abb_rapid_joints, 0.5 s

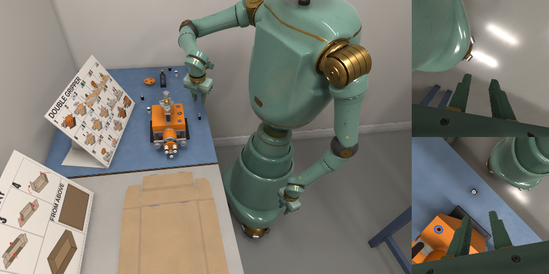R joints 70 34 -80 116 120 -128 83, 361 -138 948, -12 -11 -99, -67 74 0, 28. L joints -13 19 -35 52 18 -31 36, 74 282 483, 0 0 -100, 2 100 0, 30. Torso joints 375. Base. Camera 729 688 1638, -31 -63 -71, -91 41 3
T_ROB_R: MoveAbsJ [69.9,33.9,-80.4,115.5,120.0,-127.7,83.4], vmax, fine, tool0;
T_ROB_R: g_MoveTo 28.4;
T_ROB_L: MoveAbsJ [-12.8,19.0,-34.6,51.5,18.0,-30.6,36.4], vmax, fine, tool0;
T_ROB_L: g_MoveTo 29.5;
Set_torso [375.1];
Set_base [0.0,0.0,0.0];

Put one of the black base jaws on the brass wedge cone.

T_ROB_R: MoveAbsJ [52.3,41.7,-71.0,122.6,99.6,-122.0,48.2], vmax, fine, tool0;
T_ROB_L: MoveAbsJ [-12.7,19.0,-34.6,51.3,18.0,-30.5,36.3], vmax, fine, tool0;
Set_base [-0.1,0.3,0.0];
